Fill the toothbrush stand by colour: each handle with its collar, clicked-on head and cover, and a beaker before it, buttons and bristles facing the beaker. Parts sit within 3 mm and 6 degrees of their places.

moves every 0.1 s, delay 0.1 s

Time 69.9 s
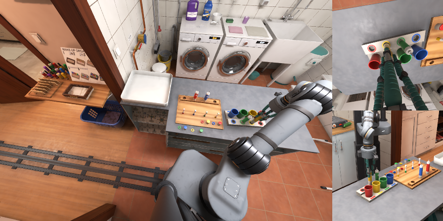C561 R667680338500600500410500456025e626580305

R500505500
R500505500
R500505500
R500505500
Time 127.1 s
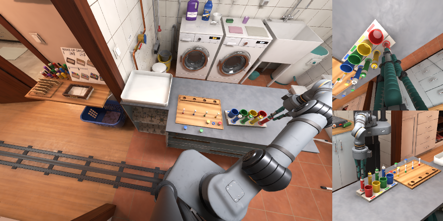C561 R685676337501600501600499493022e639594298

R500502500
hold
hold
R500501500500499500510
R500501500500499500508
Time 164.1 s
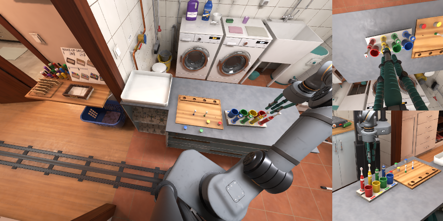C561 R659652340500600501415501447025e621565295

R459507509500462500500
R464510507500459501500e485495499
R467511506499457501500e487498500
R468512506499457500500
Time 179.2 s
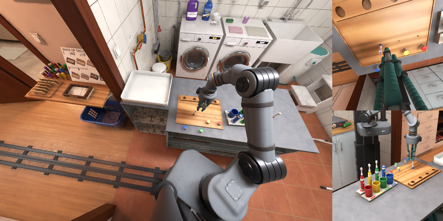C561 R562683357501600500593500537025e572569314

R487504504500500500500
R493502502
hold
hold
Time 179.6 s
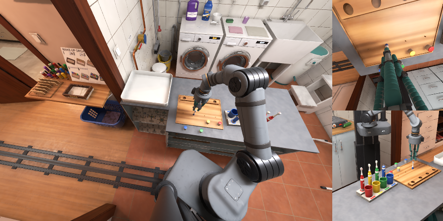C561 R556685359500600500592500538025e568571316

hold
hold
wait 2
R501510500
R501520501
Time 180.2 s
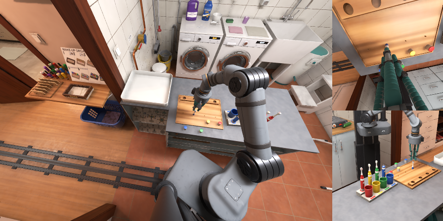C561 R556685359500600500592500538025e568571316

R501527501
R500530501
R500531500
R500528500
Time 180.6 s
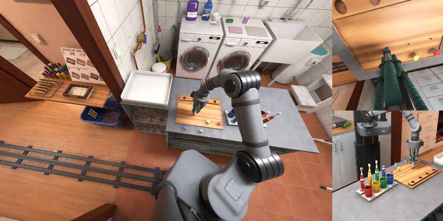C561 R556696359500600500592500538025e567578320

R500522500e500517503
R500515500
R500507499
hold
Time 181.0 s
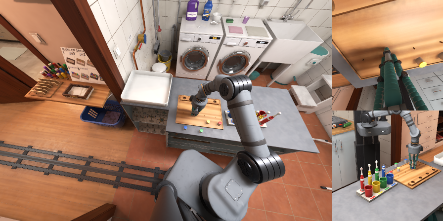C561 R557706359500600500592500538025e566585323

R500500500
R500500500500500500483
hold
hold
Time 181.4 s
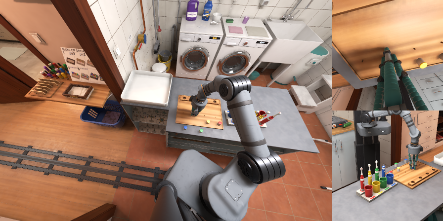C561 R556706359500600500592500538020e566586323

hold
hold
hold
hold
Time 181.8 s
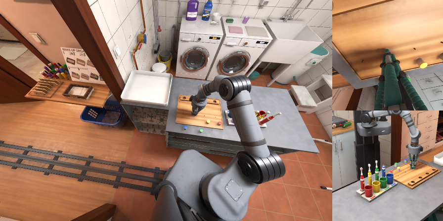C561 R556706359500600500592500538014e566586323

hold
hold
hold
R500489500
R502478500
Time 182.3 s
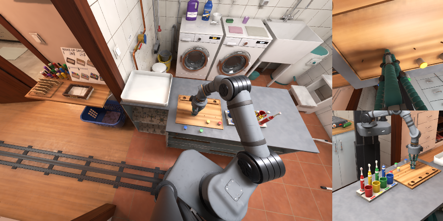C561 R556706359500600500592500538013e566586323

R512472497500504500500
R523472494499510500500
R530474493500522501500
R532478493500533500500
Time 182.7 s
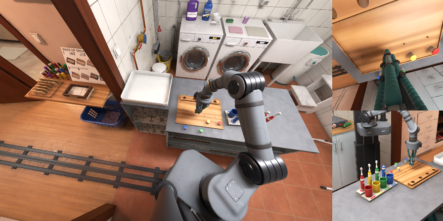C561 R565693357500600501598500522013e573575317

R530482492499538500500
R527485493499540500500
R526487494499542500500
R527487494500542500500
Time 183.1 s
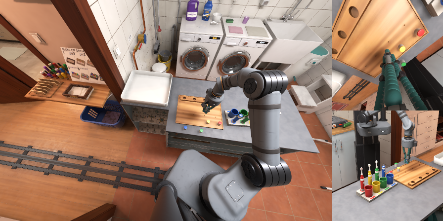C561 R576686355499600500596501471013e579571313

R527487493500542500500
R527487492499541500500
R527488493499541500500
R528489494500542499500e516496488
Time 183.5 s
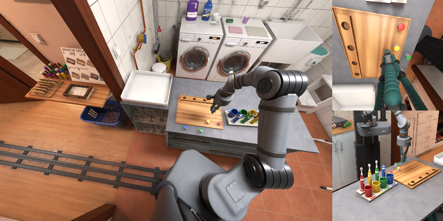C561 R587681352499600500560501420013e587567309

R528490493500542499500
R528489492500541500500
R528489493500541500500
R527490493499541500500
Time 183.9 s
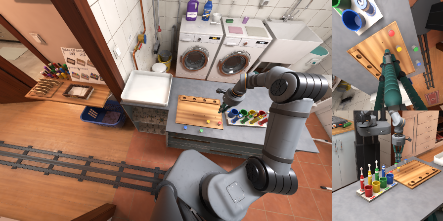C561 R599676349500600501502501400013e594564304

R527491493499541500500
R528491493500542500500
R530490493500542499500
R530491492500540499500
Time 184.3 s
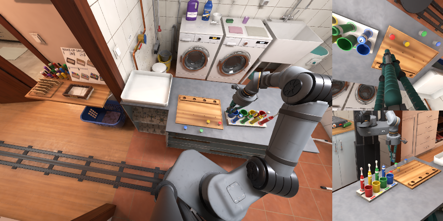C561 R612672346499600500443500418013e600562300

R530492492500533499500
R529493493500525500500
R528494493500516500500
R526495493499509500500
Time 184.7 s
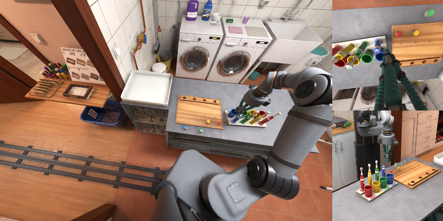C561 R626668342500600500412500453013e608561296

R521497495
R515500497500501499500
R508501498
hold
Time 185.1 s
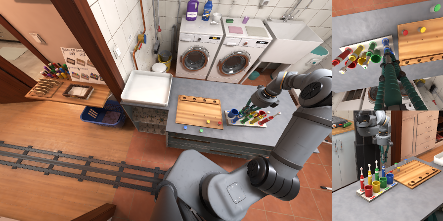C561 R633668341500600500410500456013e611562295

hold
hold
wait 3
R499500501
R498501501
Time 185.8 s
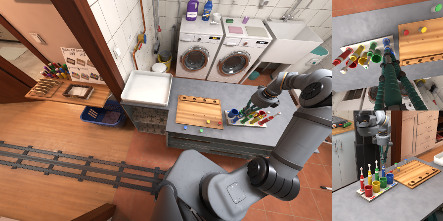C561 R633668341500600500410500456013e611562295

R498502501
R499504500
R500505500
R500506500
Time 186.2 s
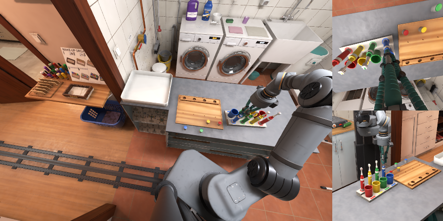C561 R632669341500600500410500456013e611563296

R500505500
R500505500
R500505500
R500505500
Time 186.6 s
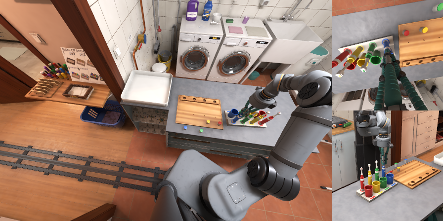C561 R632671341500600500410500456013e611564296

R500505500
hold
hold
hold
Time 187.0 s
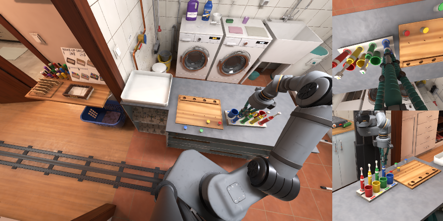C561 R632672341500600500410500456013e612564297

hold
R500503500
R501506500
R501507500
R500508500
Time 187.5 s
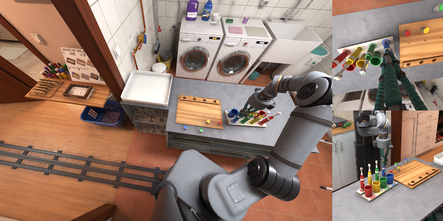C561 R632673341501600500410501456013e612565297

R500510500
R500511500
R500508501
hold
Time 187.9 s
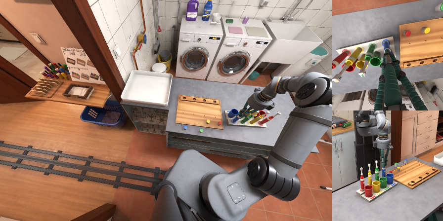C560 R632674341501600500410501456013e613565298

R500504500
R500501500
R500500500
hold
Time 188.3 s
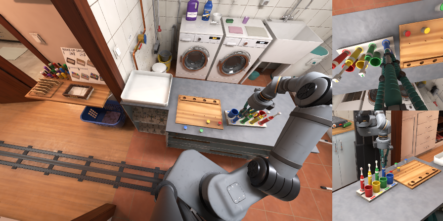C561 R632674341500600500410500456013e612565297

hold
R500500501500500501511
hold
R501500500500500500500
hold
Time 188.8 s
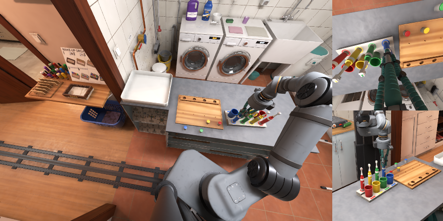C561 R632674341499600500410500456020e612565297

hold
hold
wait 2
R500489500
R500476500
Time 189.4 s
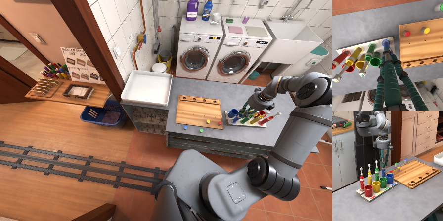C561 R632674341500600500410500456024e612565297

R499465500
R499460500
R496463500
R490471499499499500500
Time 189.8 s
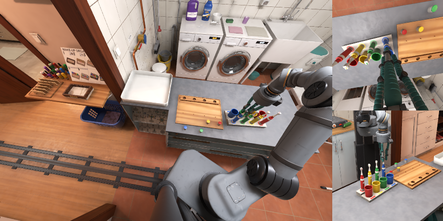C561 R632661341500600501410500456024e610559293

R473484496499494500500e485490490
R456496494500488500500
R447508492500477500500
R445516493499466500504
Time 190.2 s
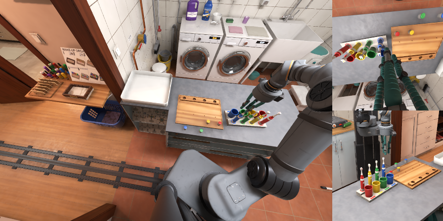C561 R619653339501600501417501444024e600552287

R447521494499460501500
R449523493500458501505
R450525493500458501500
R451525493500458501500
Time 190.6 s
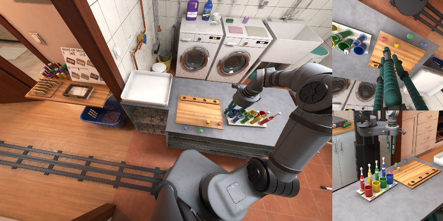C561 R598661336501600500456501410031e593552288

R452527494500458501500
R452528494500458501504
R452528494500458501500
R453527494500458500500
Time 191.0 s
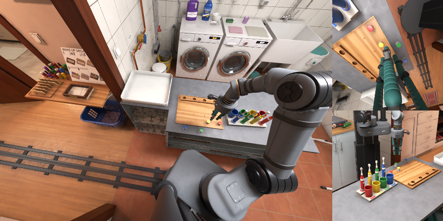C561 R575674333500600500525500403035e579555295

R453528494500458500500e469517514
R452529494500460501500
R453528494500466501500
R455527494500474501500
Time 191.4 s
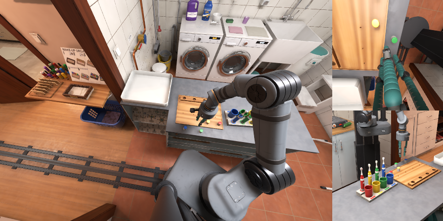C561 R557685330501600500572499431035e568561300

R460523496500485501500
R468517496500494501500
R478511497
R485506498
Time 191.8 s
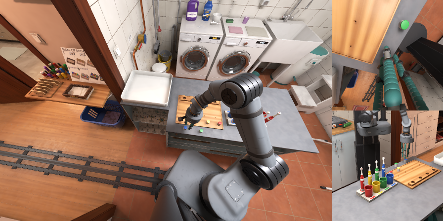C561 R540695328501600500588499452035e555569305

R492503499
hold
hold
hold
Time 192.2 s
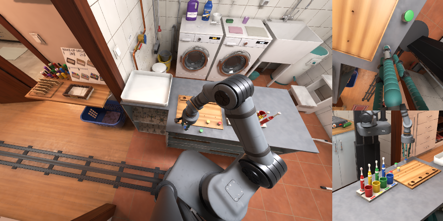C561 R536697327500600500588500452035e551570305

hold
hold
hold
R501504501
R502509502
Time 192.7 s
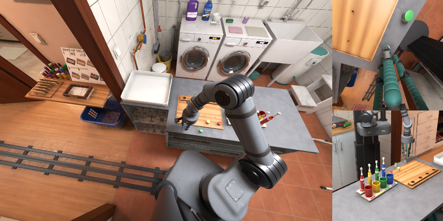C561 R536697327500600500587500452035e551570305

R502514502
R501517501
R500517500
R499515500
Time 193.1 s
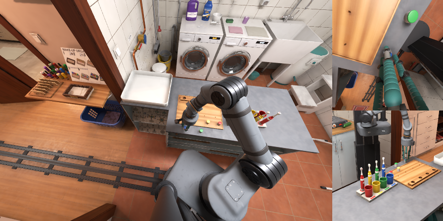C561 R536704328500600500587500451035e550574308

R500509500
hold
hold
R500499500500500500487
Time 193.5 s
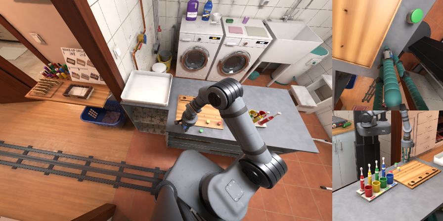C561 R536707328500600500587500451035e549578309

hold
hold
hold
hold
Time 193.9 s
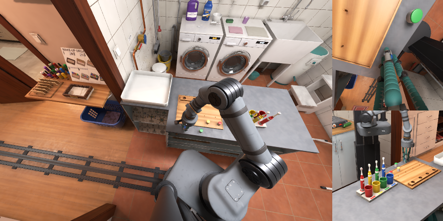C561 R536707328500600500587500451025e549578309

hold
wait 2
R503489500
R509477501
R524467502500499500500
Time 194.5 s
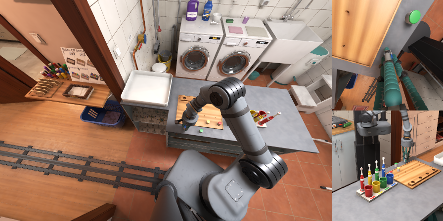C561 R537703328500600500587500452025e550576308

R538463504500497500500
R549461505500495500500
R554462506499494500500
R556463506499493500500
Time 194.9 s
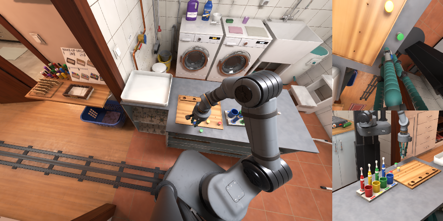C561 R554687330499600501590501456025e564564302

R557465507500492499500
R558467507500491499500
R559468507499492499500
R560469508499492499500
